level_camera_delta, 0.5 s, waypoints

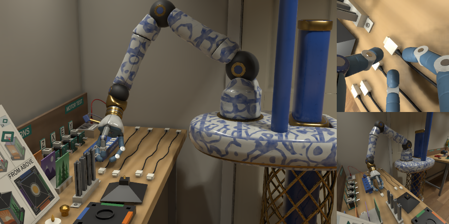R -207 468 1248, -11 70 -70, 12 71 69, 29, tips 0 -22 147, 19 11 147, -19 11 147. Base. Camera 510, 0 25 97, 100 0 0

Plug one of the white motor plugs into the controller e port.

R498507489500500500489t500505500i495497500m504497500 B500500500
